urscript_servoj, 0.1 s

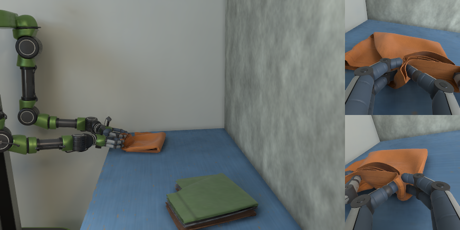R joints -31 -3 85 86 -27 13, 571 99 848, 92 30 -25, 29 -95 -7, 2, tips 0 -11 142, 12 6 143, -12 10 144. L joints 14 -13 96 85 -56 9, 572 212 849, 97 -3 -24, -1 -100 7, 1, tips 0 9 142, 12 -8 144, -12 -9 144. Torso joints 613. Base. Camera 929 -1550 1408, -5 97 -24, 100 4 -3
servoj([-0.5479, -0.0439, 1.4895, 1.5039, -0.4642, 0.2239]) # right
rq_move(252) # right
set_thumb([0.000, -0.011, 0.142]) # right
set_index([0.012, 0.006, 0.143]) # right
set_middle([-0.012, 0.010, 0.144]) # right
servoj([0.2446, -0.2353, 1.6746, 1.4864, -0.9709, 0.1489]) # left
rq_move(254) # left
set_thumb([0.000, 0.009, 0.142]) # left
set_index([0.012, -0.008, 0.144]) # left
set_middle([-0.012, -0.009, 0.144]) # left
set_torso([0.613])
set_base([0.000, 0.000, 0.0000])

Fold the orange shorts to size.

servoj([-0.5467, -0.0543, 1.4329, 1.7651, -0.4886, -0.0937]) # right
rq_move(255) # right
set_thumb([0.000, 0.014, 0.128]) # right
set_index([0.012, -0.008, 0.135]) # right
set_middle([-0.012, -0.009, 0.135]) # right
servoj([0.2509, -0.2467, 1.6179, 1.6044, -0.9683, -0.0242]) # left
set_thumb([0.000, -0.013, 0.128]) # left
set_index([0.012, 0.009, 0.135]) # left
set_middle([-0.012, 0.009, 0.135]) # left
set_base([0.000, 0.000, 0.0001])
